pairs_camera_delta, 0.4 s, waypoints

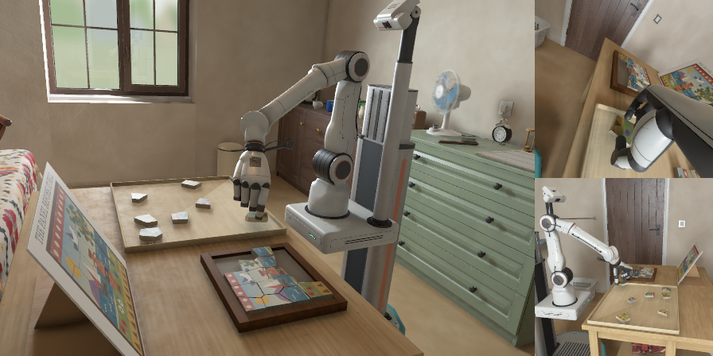R -29 116 1279, -7 96 26, 4 27 -96, 23, tips 24 36 155, 24 99 157, 9 62 93, -14 58 83, -30 57 75. Base. Camera 529, 7 -95 -30

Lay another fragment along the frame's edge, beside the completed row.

position x=+1 y=-5 z=-1 rotation rx=+0.1 ry=+0.0 rz=-0.1 grip=-15 thumb thumb_x=+1 thumb_y=+11 thumb_z=-3 index index_x=+2 index_y=-11 index_z=-4 middle middle_x=+0 middle_y=+1 middle_z=-4 ring ring_x=+0 ring_y=+2 ring_z=-3 little little_x=+0 little_y=+0 little_z=-1 | base forward=+0 left=+1 turn_left=+0.0
